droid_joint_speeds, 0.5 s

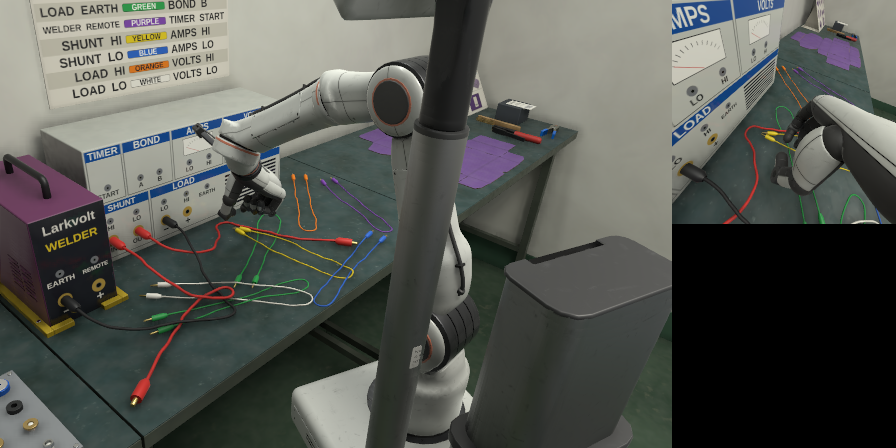R joints -21 10 112 -58 52 107, 651 123 94, 28 25 -93, 46 -88 -10, 9, tips 25 45 155, 25 89 156, 9 62 105, -14 57 94, -30 55 85. Torso joints 410. Base. Camera -440 486 717, 75 -44 -49, -47 -88 8

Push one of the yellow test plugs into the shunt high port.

[0.12, 0.29, -0.07, -0.28, -0.16, 0.18, 0.93, 0.000, 0.000, 0.000, 0.000, 0.000, 0.000, 0.000, 0.000, 0.000, 0.000, 0.000, 0.000, 0.000, 0.000, 0.000, 0.000, 0.000, 0.000, 0.000]
